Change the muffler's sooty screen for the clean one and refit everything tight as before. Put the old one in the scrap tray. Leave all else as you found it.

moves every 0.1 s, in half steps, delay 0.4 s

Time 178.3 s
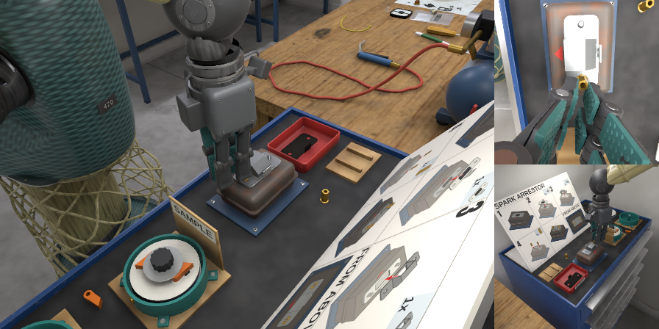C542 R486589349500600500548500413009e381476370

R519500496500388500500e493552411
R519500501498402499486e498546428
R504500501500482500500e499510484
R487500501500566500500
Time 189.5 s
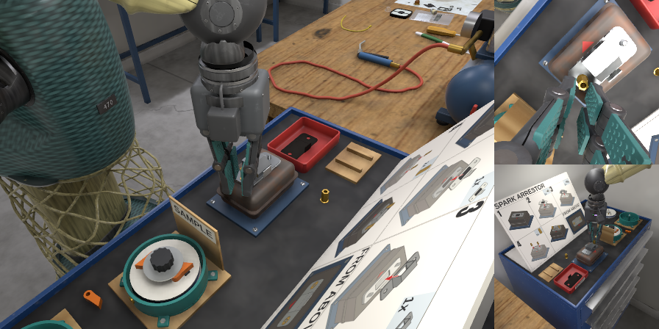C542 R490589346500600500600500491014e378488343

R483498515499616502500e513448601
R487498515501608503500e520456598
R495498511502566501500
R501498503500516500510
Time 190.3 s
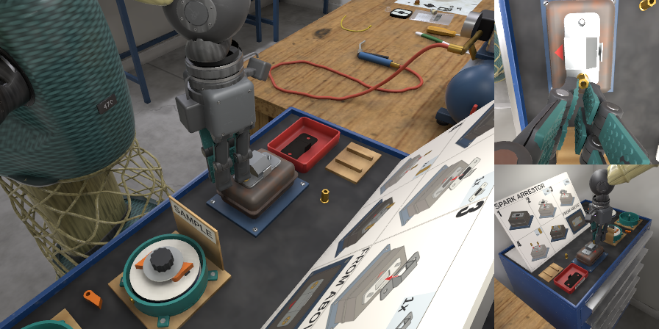C542 R486590349500600500549500413009e380477366

R521500495500388500500e497554413
R517500500498404499486e502546431
R503500499500482500500e499508484
R487500501500566500500
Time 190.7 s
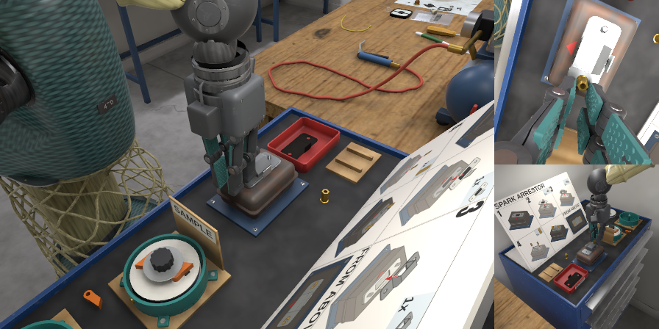C542 R488589347500600500587500451014e378483353

R479500505500606500500e500450578
R480500508500616500500e504448590
R482500512499616502500e513450601
R487500515501606503500e520456601
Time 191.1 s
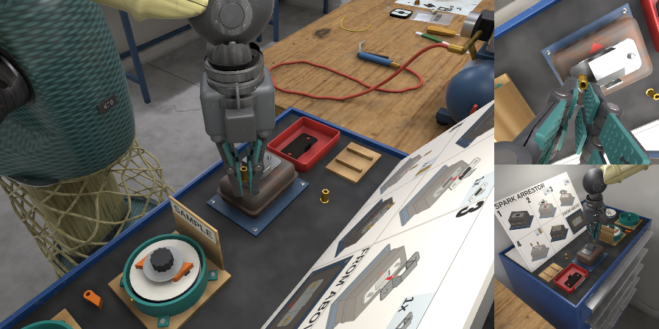C542 R491589346500600501600500496009e378488344

R493498510501568503500e517474567
hold
R500500500500504500500
hold
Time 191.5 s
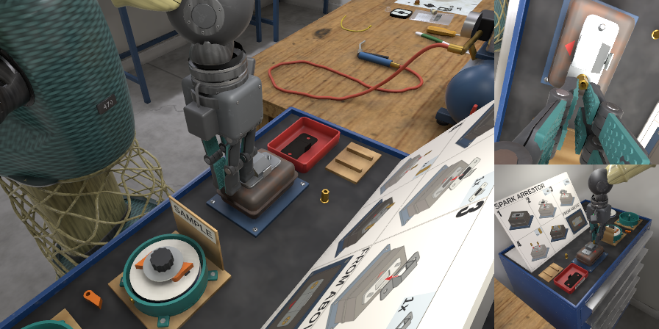C542 R487590347501600500571499430009e378480358

hold
R505500493500462500510
R511500488500422500505e485530427
R513500487500406500500e485540412
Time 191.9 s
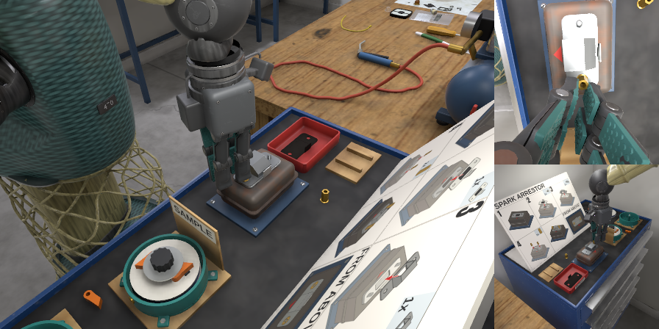C542 R486590349500600500548500412009e380477367

R514500490498406499500e487542416
R515498496498406499500e493544422
R516500499500412500500e498542433
R509502497500446500500
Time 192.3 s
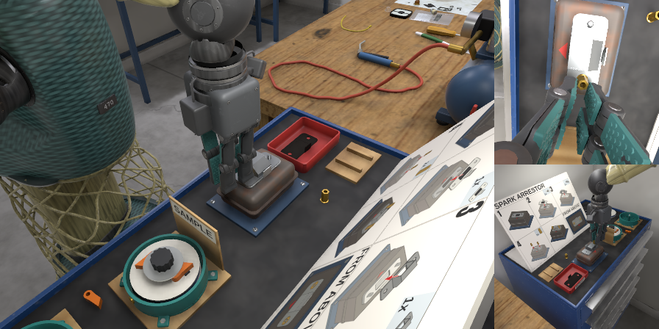C542 R487590348500600500570500429014e379480359

R504500498500482500486
hold
hold
hold
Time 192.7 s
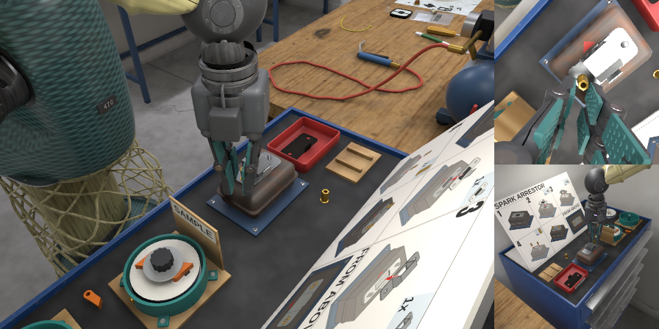C542 R490590346500600500600500496014e378490341

R498498503500506500500
R493498503500530500500
R489498505500556500500e498476538
R488498506500568500500
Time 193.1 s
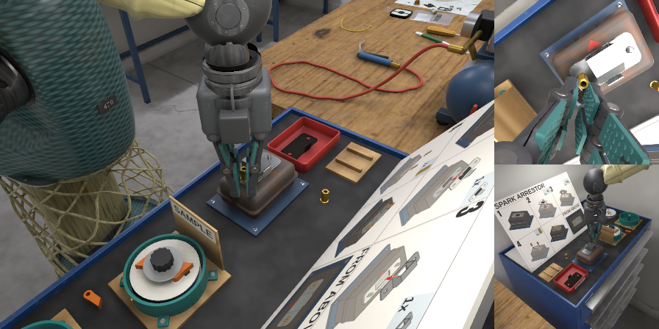C542 R491590346500600500600500499009e378490341

R488498506502570501500
R489498509502572501500e506466558
R490498510500572500500e507468561
R492498512500572500500e511470566
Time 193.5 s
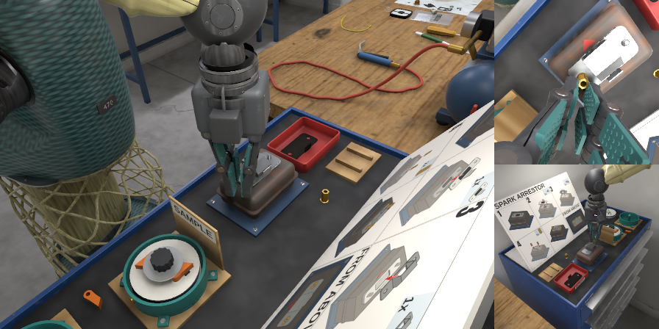C542 R489590346500600499597499478009e377487345

R495498514500568500500e515474563
R500498510500542500500e511484541
R509498508501516498500
hold
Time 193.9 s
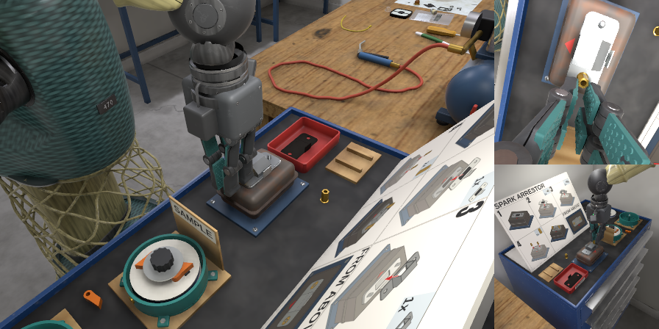C542 R486590347500600500568500427010e379479361

R511498505
R512498503501492496508
R519496496501460496500
R523498494502426497500e485532427
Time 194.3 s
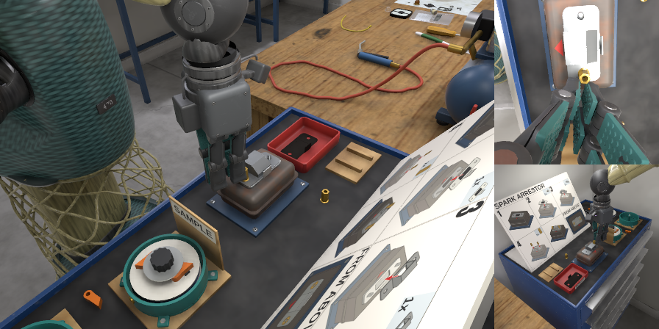C542 R484590348499600499547500412005e380477367

R523498499502408497500e485542409
R524500500502404497500e490544413
R524500504502404497500e493546418
R522500508502410497500e497546427
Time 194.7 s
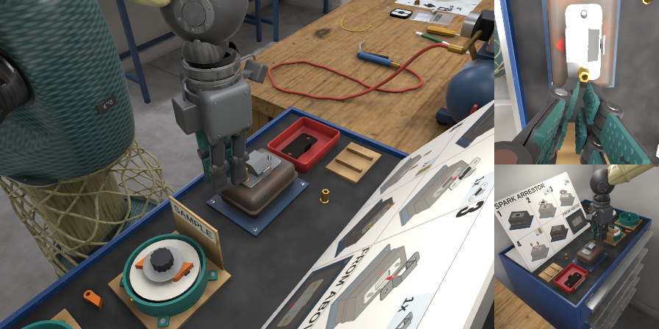C542 R485590347499600499557500418013e380478364

R509500497501444498500e496530453
R502500494501480498486e495512482
hold
R499498504
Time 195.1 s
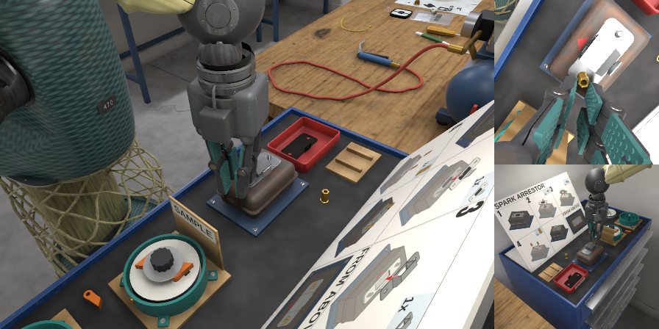C542 R489589346499600500597500474014e378486346

hold
R498498503500506500500
R494498505500530500500e499488519
R490498508500554500500e501476537
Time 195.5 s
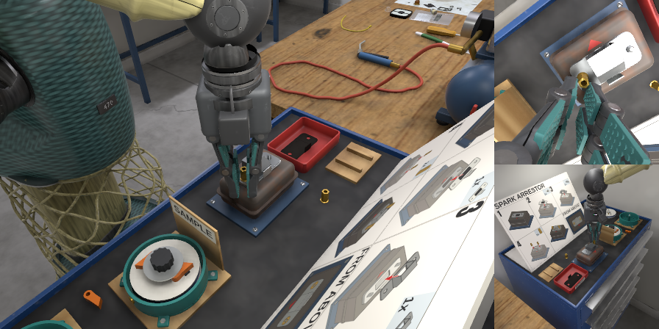C542 R491590345500600500600500499010e377490341

R489498509502566501500e504468551
R489498512502572501500e506466555
R489498512500572500500e508468559
R492498512500572500500e510468563
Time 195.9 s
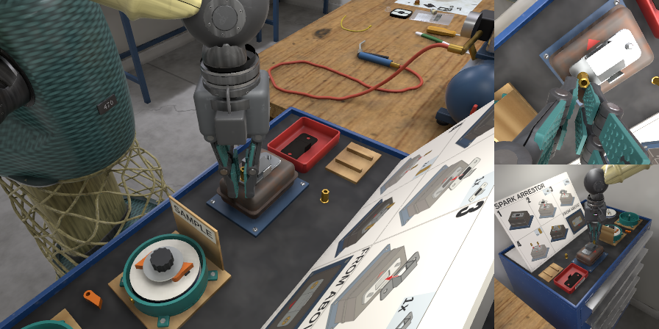C542 R490590345501600500599499489010e377489343

R494498513502574501500e514472565
R495496514502568501500e514474565
R502496511500542500500e509484543
R510496510499516497500
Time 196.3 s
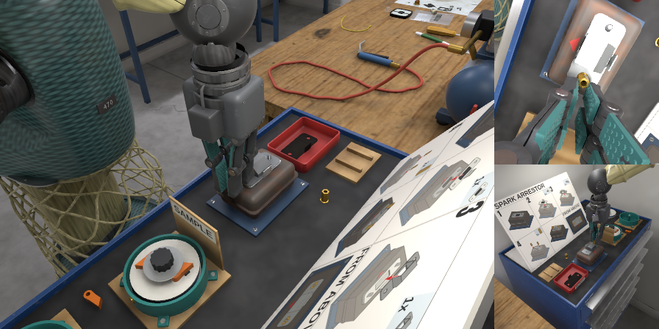C542 R487590347501600499578499437010e378480357

hold
hold
R518498498501462496510
R523498494502424497508e484532421
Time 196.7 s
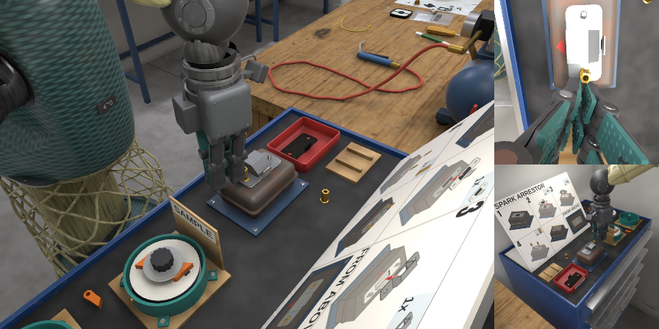C542 R484590348498600499549500413000e380477366

R526498494502408497500e484542407
R529500496503406495500e488544414
R529498503503404495500e492546419
R525498510502412497500e495546429
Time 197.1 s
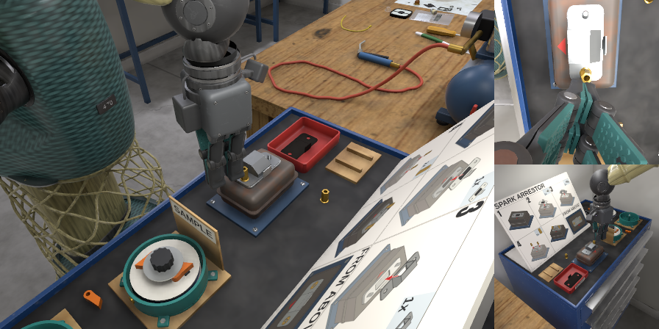C542 R485589347498600499564500423006e379480359

R518496512502446497500
R511496515502480497486
R506496516
hold
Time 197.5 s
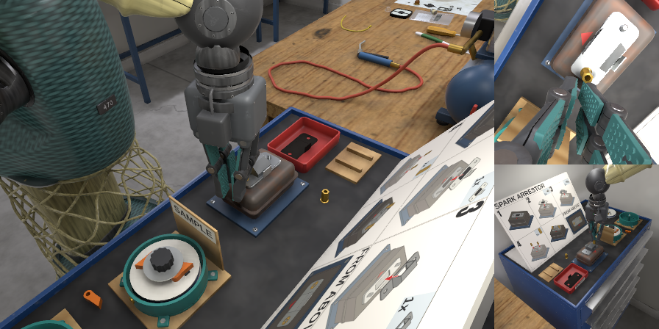C542 R488590344499600499597501475012e378487346

hold
R500498517503506499500
R496498517503530499500
R490498518503556499500e501476534
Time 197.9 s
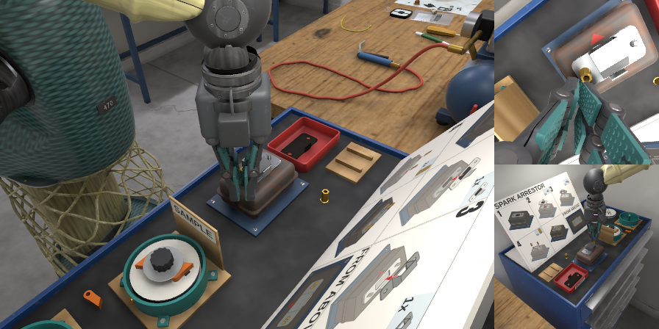C542 R491590344500600498600500499003e378490341

R489498519503568499500e501470544
R491498520504570501500e505468552
R492496522504572501500e506470558
R495496525503572499500e510470560
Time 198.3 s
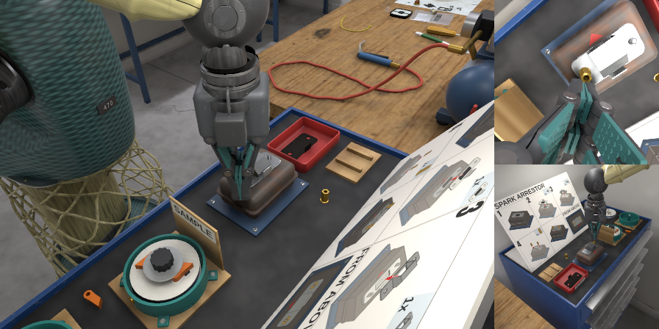C542 R490590344500600499599499490000e377489343

R497496525503570499500e512470564
R500496524503566499500e514474561
R502496521503542499500e507486536
Re502496511
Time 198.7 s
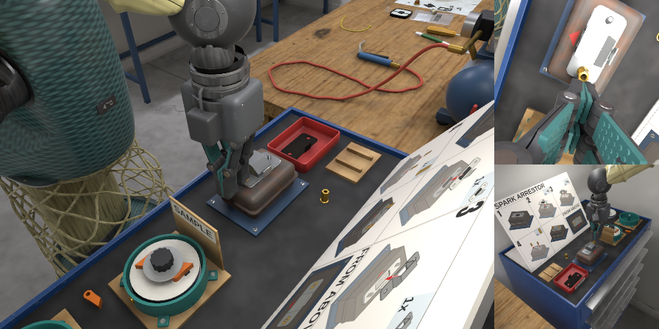C542 R487590345500600499581499441000e378482354

hold
hold
R502498504500500500500
hold
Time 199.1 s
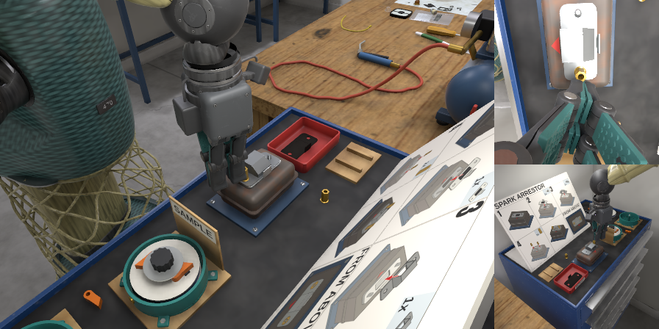C542 R485590347499600499548499412000e380477366

hold
hold
hold
R502498504500500500519
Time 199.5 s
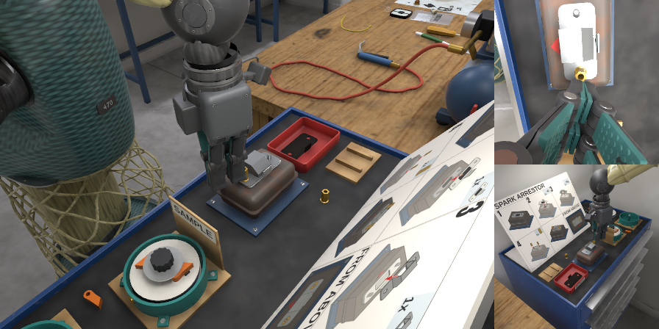C542 R485590347499600499547499412000e380477367

hold
R504500505501500498500
hold
R501500503
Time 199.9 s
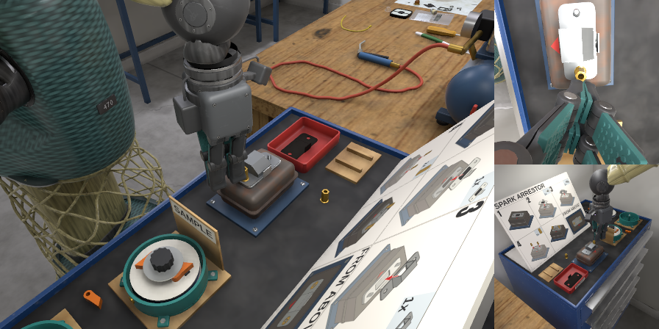C542 R485590347499600499547499412000e380477367

R503500499501480498500
R508498498502454497500e485520448
R511500498503436499500
R514500497502428501500e493532432
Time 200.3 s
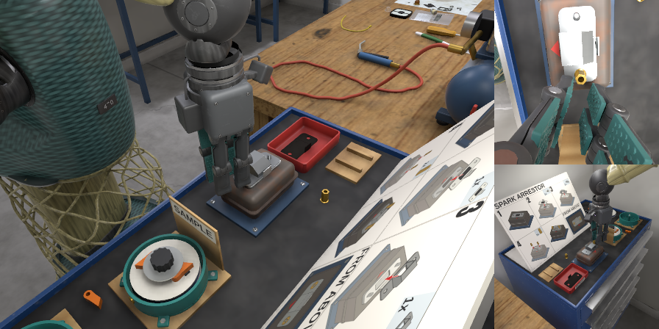C542 R485590347499600499547499412019e380477367

R516498501500434500500e495530441
R513498502501446498500e497526454
R506500502500466500500e499516473
R502500501500488500481
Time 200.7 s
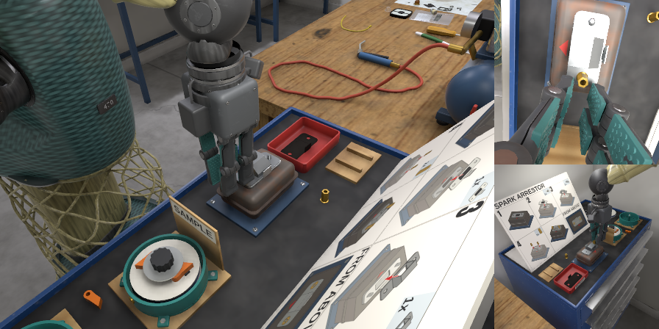C542 R487590347500600500576500435019e378482354

hold
hold
R502500501500500500500
hold
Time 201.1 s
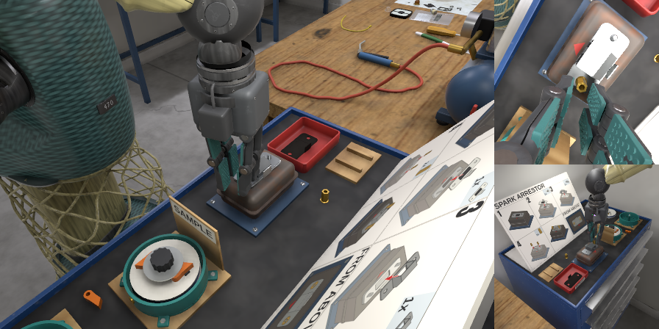C542 R489589347500600500593500463019e378485348

hold
R499500502500516500500
R496500502500532500500
R495500504500538500500
R495500504500538500500e503484531
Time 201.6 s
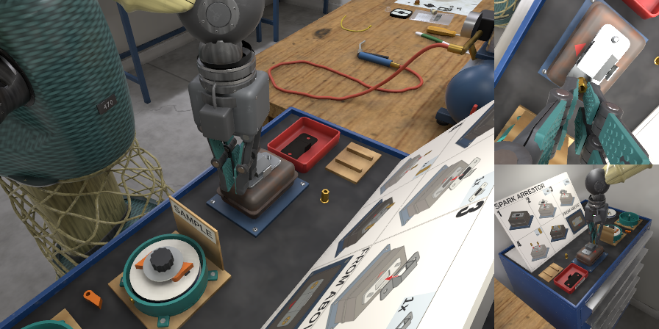C542 R489589347500600500593500463009e378486348

R497500505500538500500
R497500505500536500500
R498498503499524502500
hold
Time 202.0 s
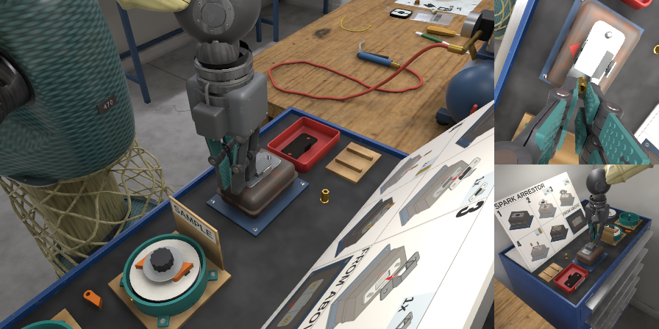C542 R488589347500600501585500448009e378483352

R500500500500502500500
hold
R500500500500500500510
R500500500500500500506
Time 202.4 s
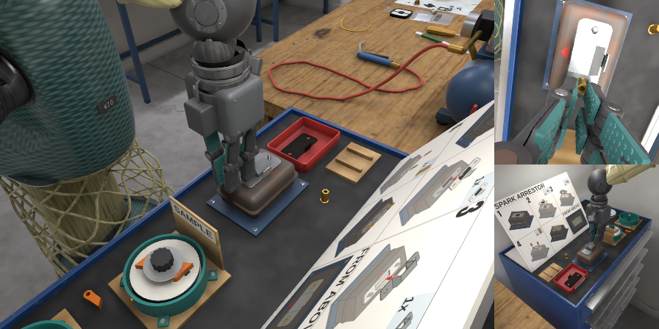C542 R488589348500600500571500429010e379480359

hold
R499498502
R499494502
R499478502e491498496
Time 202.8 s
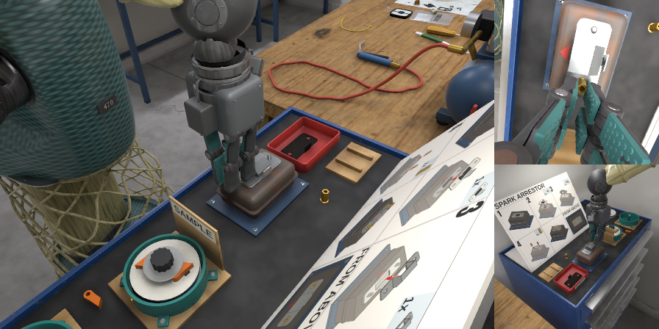C542 R488590348500600500570500429018e379480359

R506464502500500500508e491498499
R538472509500496500500e522506503
R572492518500490500500e560516505
R597504525500486500500e581522505
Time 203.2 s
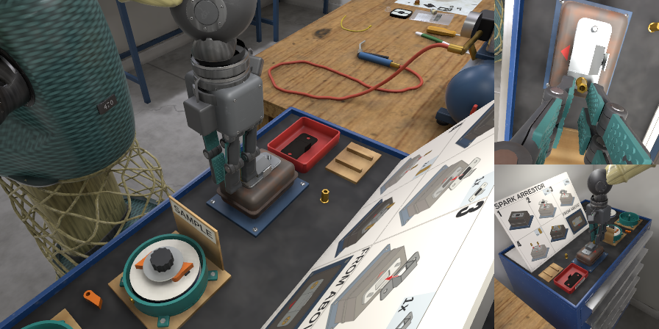C542 R487589348500600500570500429016e379480359

R600506525500486500500e589528505
R595516524500486500500e589534505
R591532523500488500500e586538506
R574546519500490500500e572536501
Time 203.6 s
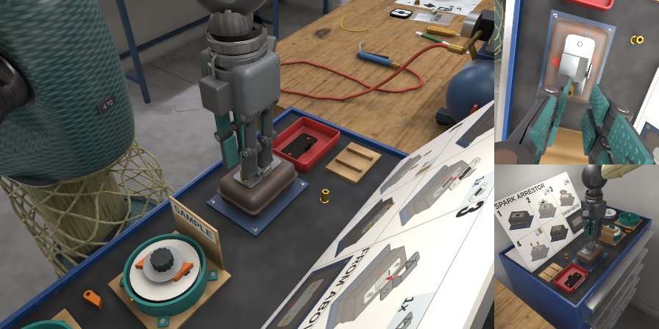C542 R495584350500600500573500431024e384481359

R554548513499492497500
R532540507
R517530504499498497500
R508516503
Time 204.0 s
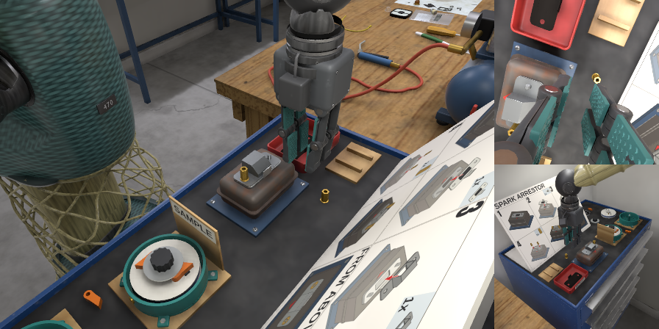C542 R516588355499600500579501439024e403488361

hold
hold
hold
R498512499500496500496
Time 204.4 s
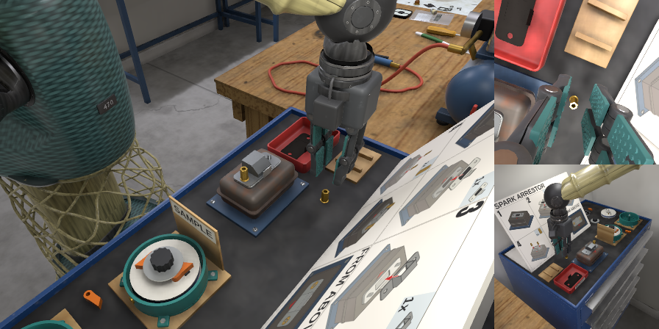C542 R524596357500600500582500442024e413493361

R497524501500494500500
R497530501
R500528500
R502520501
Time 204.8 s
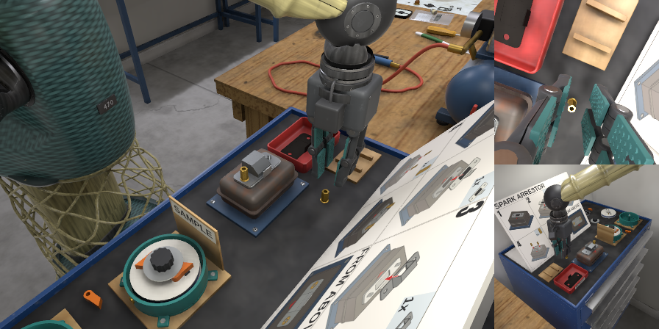C542 R525597357501600500582500442024e413493361

R500512500e503506492
hold
hold
R501500503
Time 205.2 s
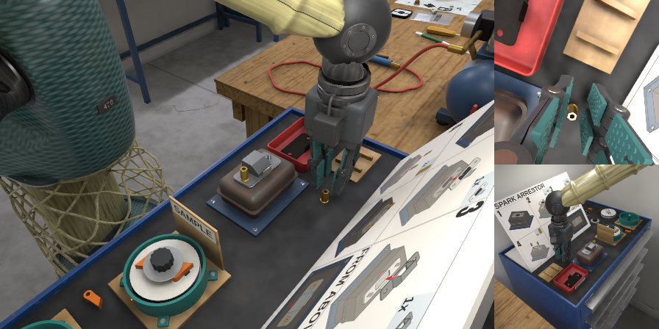C542 R524603357500600500583500445020e414495360

hold
R500500500
hold
hold
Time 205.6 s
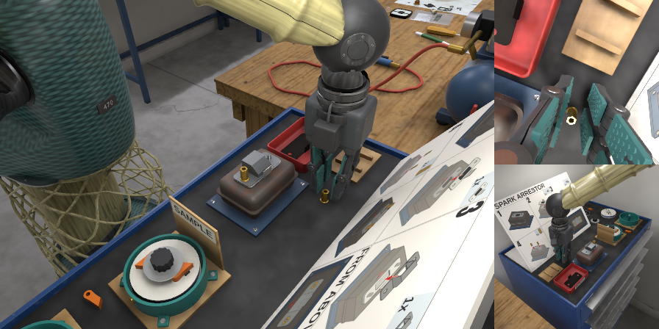C542 R524604357501600500583500445020e415496359

hold
hold
R498498499500500500480
hold
